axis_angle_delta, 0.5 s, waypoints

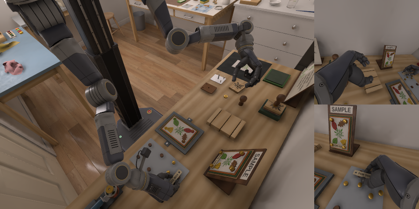R 608 -214 818, -1 57 -82, 100 2 0, 6, tips 16 31 124, 16 60 125, 7 44 70, -10 40 62, -21 39 56. L 595 241 1000, 1 -80 -60, -100 -1 0, 40, tips 15 -20 124, 24 -74 126, 7 -75 126, -10 -40 66, -22 -39 60. Base. Camera 723 -316 1484, -50 39 -77, 71 70 -11

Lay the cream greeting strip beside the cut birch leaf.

right position: -1.4 1.4 2.0; rotation: -0.01 -0.98 -0.21 0.1; gripper: 0.0; thumb: 0.0 0.5 -0.1; index: 0.0 -0.4 -0.1; middle: 0.0 0.0 -0.3; ring: 0.0 0.1 -0.2; little: 0.0 0.0 -0.2
left position: 0.0 0.0 0.0; gripper: 4.0; thumb: 0.0 0.0 0.0; index: 0.0 0.0 0.0; middle: 0.0 0.0 0.0; ring: 0.0 0.0 0.0; little: 0.0 0.0 0.0
base: 0.0 0.0 0.0
